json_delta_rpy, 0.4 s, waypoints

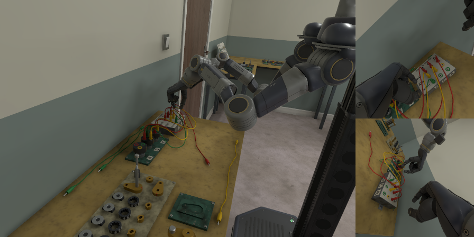R 612 -136 990, 57 19 -80, 14 94 32, 8, tips 15 30 125, 15 63 125, 7 43 74, -10 40 66, -21 39 60. L 608 72 950, -5 -5 -100, -99 15 4, 9, tips 15 -30 124, 15 -64 125, 6 -43 74, -10 -40 66, -21 -39 60. Base. Camera 288 1037 1333, 28 -87 -40, -94 -33 6

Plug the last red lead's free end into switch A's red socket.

{"right": {"position": {"x": -62.6, "y": 29.2, "z": 24.1}, "rotation": {"roll": 0.0, "pitch": 0.0, "yaw": 0.1}, "thumb": {"thumb_x": -0.7, "thumb_y": -0.3, "thumb_z": 0.0}, "index": {"index_x": -0.2, "index_y": -0.3, "index_z": -0.1}, "middle": {"middle_x": -0.1, "middle_y": 0.1, "middle_z": -0.1}, "ring": {"ring_x": 0.0, "ring_y": 0.1, "ring_z": 0.0}, "little": {"little_x": -0.2, "little_y": 0.4, "little_z": -0.3}}, "left": {"position": {"x": -79.0, "y": 91.4, "z": -16.5}, "rotation": {"roll": 2.0, "pitch": -1.2, "yaw": 25.8}, "thumb": {"thumb_x": 0.0, "thumb_y": -0.1, "thumb_z": 0.0}, "index": {"index_x": 0.1, "index_y": -0.9, "index_z": -0.4}, "middle": {"middle_x": -0.1, "middle_y": 0.1, "middle_z": -0.2}, "ring": {"ring_x": 0.0, "ring_y": 0.4, "ring_z": -0.4}, "little": {"little_x": -0.7, "little_y": 0.0, "little_z": -0.7}}}
